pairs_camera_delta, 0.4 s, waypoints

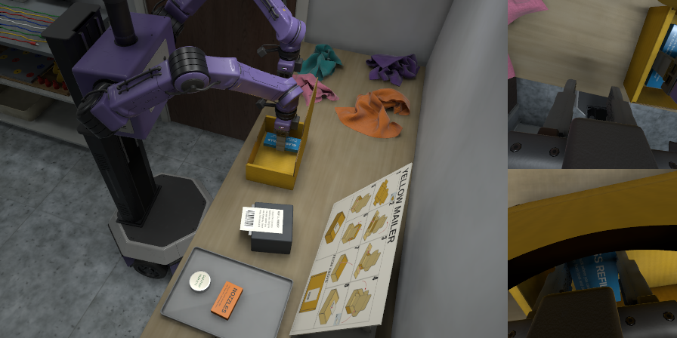R 98 -95 1304, -2 65 76, -28 73 -62, 54. L 110 -283 1312, -1 65 76, -28 73 -62, 40. Base. Camera 1766, 1 -64 -76

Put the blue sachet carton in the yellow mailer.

R: position x=+0 y=+9 z=+10 rotation rx=+0.0 ry=+0.2 rz=-0.1 grip=-2 | L: position x=+0 y=+0 z=+0 | base forward=+0 left=+0 turn_left=+0.0
